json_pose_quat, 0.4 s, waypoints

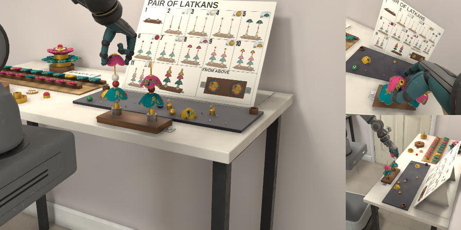R 470 -24 148, 4 26 -97, 85 -52 -10, 31, tips 13 7 105, 12 66 106, 5 37 60. Camera -422 -512 344, 89 35 -31, 36 -93 0
{"arm": {"position": [0.470, -0.024, 0.148], "rotation": [0.103, -0.867, -0.481, -0.081], "gripper": 0.031, "thumb": [0.013, 0.007, 0.105], "index": [0.012, 0.066, 0.106], "middle": [0.005, 0.037, 0.060]}}

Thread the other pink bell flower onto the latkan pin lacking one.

{"arm": {"position": [0.470, -0.023, 0.129], "gripper": 0.028, "thumb": [0.013, 0.008, 0.105], "index": [0.012, 0.063, 0.106]}}
